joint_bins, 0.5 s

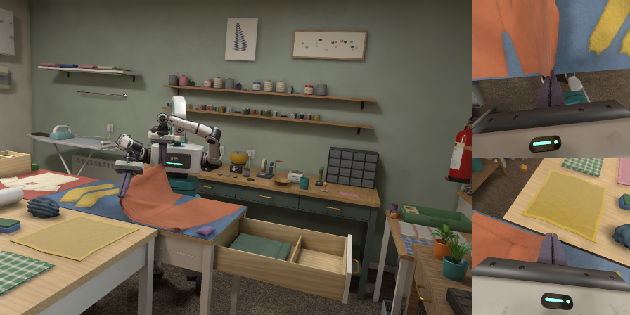R joints 115 6 -118 44 -80 60 -137, 763 -117 253, 64 -2 -77, -7 -100 -3, 4. L joints 129 5 -82 83 126 -105 70, 336 -33 325, 3 3 -100, -26 -97 -4, 4. Torso joints 195. Base. Camera 2230 399 724, -99 0 -17, -2 100 8

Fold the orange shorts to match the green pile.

129 120 131 115 129 130 121 8 142 153 121 128 138 124 102 1 127 128 128 128
